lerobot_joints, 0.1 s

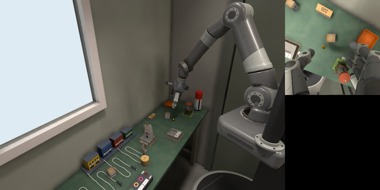R joints 3 25 9 119 0 30 35, 570 84 806, 18 14 -97, 73 -68 4, 99, tips 0 -66 176, 30 57 178, 0 57 178, -30 57 178. Torso joints 645. Camera -240 778 1361, 80 -42 -42, -48 -87 -5
{"j1.pos": 2.6, "j2.pos": 24.7, "j3.pos": 9.4, "j4.pos": 118.9, "j5.pos": -0.3, "j6.pos": 29.6, "j7.pos": 34.6, "grip.pos": 65, "thumb_x.pos": 0.0, "thumb_y.pos": -65.6, "thumb_z.pos": 176.3, "index_x.pos": 30.3, "index_y.pos": 57.1, "index_z.pos": 178.4, "middle_x.pos": 0.0, "middle_y.pos": 56.9, "middle_z.pos": 178.5, "ring_x.pos": -30.3, "ring_y.pos": 57.2, "ring_z.pos": 178.3, "t1.pos": 645.4}

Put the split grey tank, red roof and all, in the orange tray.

{"j1.pos": 3.6, "j2.pos": 26.0, "j3.pos": 6.9, "j4.pos": 115.5, "j5.pos": 1.4, "j6.pos": 29.9, "j7.pos": 37.8, "grip.pos": 59, "thumb_x.pos": 0.0, "thumb_y.pos": -61.1, "thumb_z.pos": 176.3, "index_x.pos": 30.3, "index_y.pos": 53.9, "index_z.pos": 178.4, "middle_x.pos": 0.0, "middle_y.pos": 54.2, "middle_z.pos": 178.5, "ring_x.pos": -30.3, "ring_y.pos": 54.6, "ring_z.pos": 178.3, "t1.pos": 645.3}
